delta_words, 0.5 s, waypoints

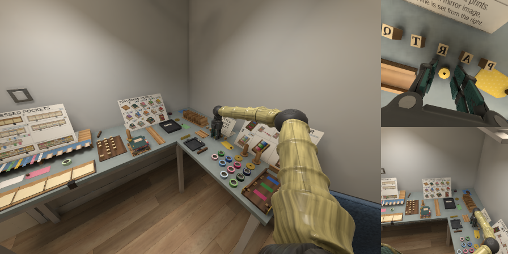R 213 610 901, 0 100 1, 62 1 -78, 40. Base. Head -29 30. Camera 633, 0 50 87, 100 0 0

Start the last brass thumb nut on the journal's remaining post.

R right 0 close 25 B500500500
